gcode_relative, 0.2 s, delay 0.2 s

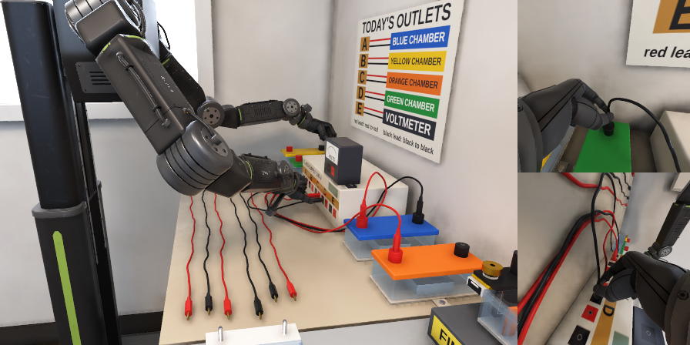R 514 -35 43, 82 13 -56, -16 99 0, 0, tips 16 33 104, 14 48 105, 5 37 55, -8 34 50, -18 34 45. L 696 292 122, 39 -52 -76, -86 -50 -10, 0, tips 16 -33 104, 14 -49 105, 6 -37 55, -8 -34 50, -18 -34 45. Base. Camera 234 -935 410, 15 94 -30, 99 -15 0

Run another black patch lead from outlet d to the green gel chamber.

T1 G91 G1 X2.3 Y0.6 Z0.0
T1 M100 (index) 1.0 -0.7 0.7
T1 M100 (middle) 0.0 1.0 -1.0
T2 G91 G1 X0.6 Y-0.2 Z-2.6
T2 M100 (middle) 0.0 -0.9 -1.0
T2 M100 (ring) 0.0 -0.9 -1.9
T2 M100 (little) -0.1 -1.0 -2.0
